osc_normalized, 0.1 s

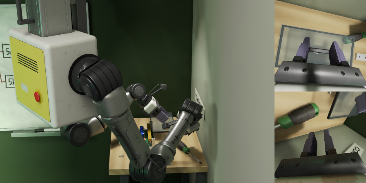R 553 -68 94, 38 53 -76, 3 81 58, 21. L 563 92 95, 59 -40 -70, -57 -82 0, 49. Base. Camera -624 -1296 884, 56 75 -34, 80 -61 -2

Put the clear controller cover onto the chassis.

[-0.002, -0.003, -0.001, 0.000, 0.000, 0.000, 0.56, -0.137, 0.029, 0.038, 0.000, 0.000, 0.000, 0.17, 0.000, 0.000, 0.000]
